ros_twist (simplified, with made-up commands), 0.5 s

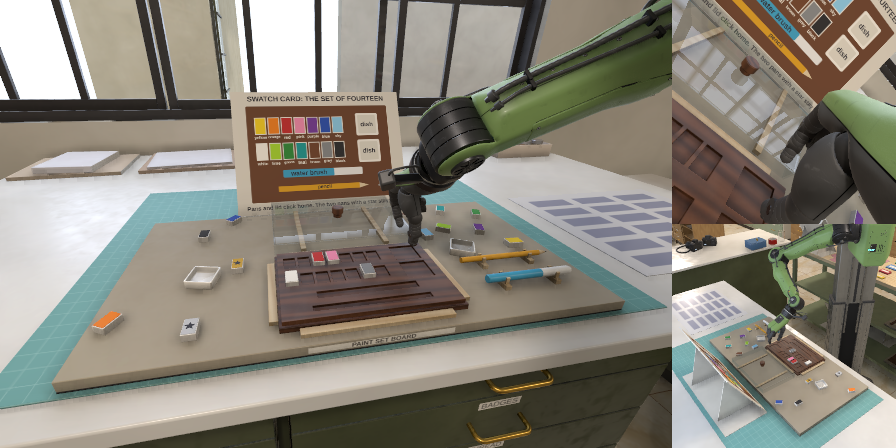R 280 -511 81, -7 -19 -98, 56 -82 12, 25, tips 15 19 125, 15 74 126, 7 43 74, -10 40 66. Camera 213 6 337, 32 -84 -44, -93 -36 1

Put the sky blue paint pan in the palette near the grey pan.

twist: {linear: {x: -0.047, y: -0.170, z: -0.049}, angular: {x: 0.19, y: -0.16, z: 0.06}}
gripper: {position: 0.025}
thumb: {thumb_x: 0.000, thumb_y: 0.000, thumb_z: 0.000}
index: {index_x: 0.000, index_y: 0.000, index_z: 0.000}
middle: {middle_x: 0.000, middle_y: 0.000, middle_z: 0.000}
ring: {ring_x: 0.000, ring_y: 0.000, ring_z: 0.000}
